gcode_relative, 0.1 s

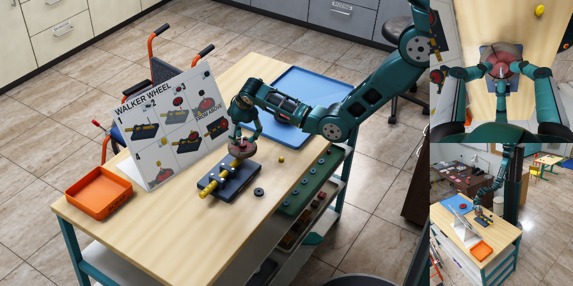R 550 -125 130, 0 0 -100, -68 73 0, 37, tips 0 -27 152, 23 13 152, -23 13 152. Base. Camera 136 1105 1201, 29 -71 -64, -93 -37 -2

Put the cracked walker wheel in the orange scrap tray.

G91 G1 X0.0 Y0.2 Z-5.8 A0.0 B0.0 C0.0 S27.9
